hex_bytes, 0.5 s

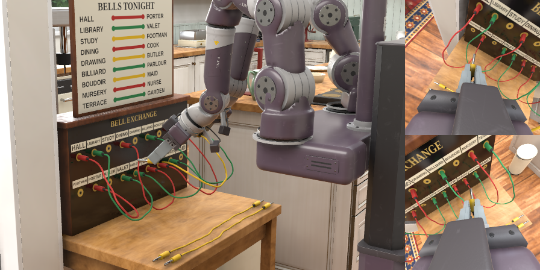R -10 396 1781, -41 70 58, 83 3 55, 12. L -117 414 1556, -67 71 23, 26 -8 96, 13. Base. Camera 646, 0 22 97, 100 -1 0

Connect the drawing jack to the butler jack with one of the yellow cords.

8E73B0909B0A7EB55BFFF852A31B0E50379AA1DFEE800800800
